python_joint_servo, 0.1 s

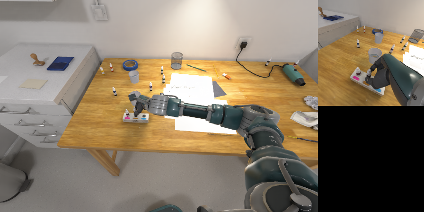R joints 52 44 -73 107 27 -53 96, 573 -40 62, 12 51 -85, 97 -23 0, 5, tips 16 32 124, 16 57 125, 7 45 63, -10 43 56, -22 41 51. Torso joints 678. Base. Head -17 50. Camera 127 -26 615, 61 -19 -77, -29 -96 0
arm.servo_j([0.900, 0.776, -1.266, 1.875, 0.469, -0.925, 1.672])
arm.gripper.move(0.005)
arm.move_thumb(0.016, 0.032, 0.124)
arm.move_index(0.016, 0.057, 0.125)
arm.move_middle(0.007, 0.045, 0.063)
arm.move_ring(-0.010, 0.043, 0.056)
arm.move_little(-0.022, 0.041, 0.051)
torso.move(0.678)
base.move(0.000, 0.000, 0.000)
head.move(-0.297, 0.871)

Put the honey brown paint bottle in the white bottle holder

arm.servo_j([0.895, 0.775, -1.267, 1.869, 0.464, -0.919, 1.671])
arm.gripper.move(0.000)
arm.move_thumb(0.017, 0.043, 0.121)
arm.move_index(0.018, 0.046, 0.122)
arm.move_ring(-0.010, 0.042, 0.056)
arm.move_little(-0.021, 0.041, 0.051)
